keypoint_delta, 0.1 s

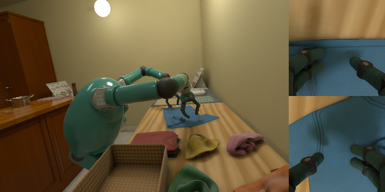R 261 330 945, 18 98 0, -98 18 -6, 40, tips 0 -29 145, 12 28 147, -12 28 146. L 207 337 1261, 20 98 -1, 98 -20 -4, 40, tips 0 29 145, 12 -28 146, -12 -28 147. Base. Camera 1156, -2 18 98, 99 12 0

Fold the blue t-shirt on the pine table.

R502502500505499501496500500t500500500i500500500m500500501 L503501500503500500494502500t500500500i500500500m500500500 B525500500
